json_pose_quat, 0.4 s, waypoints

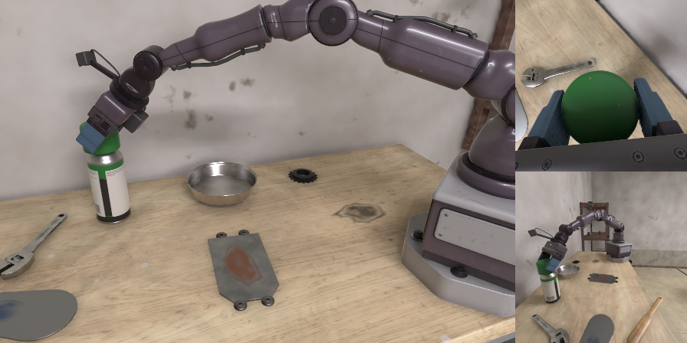R 637 278 181, 59 26 -77, 41 -91 0, 67. Camera 0 697 478, 49 -74 -46, -82 -57 3
{"arm": {"position": [0.637, 0.278, 0.181], "rotation": [0.072, -0.919, -0.194, -0.334], "gripper": 0.067}}

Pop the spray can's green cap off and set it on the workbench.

{"arm": {"position": [0.632, 0.284, 0.196], "rotation": [0.069, -0.919, -0.196, -0.336], "gripper": 0.065}}
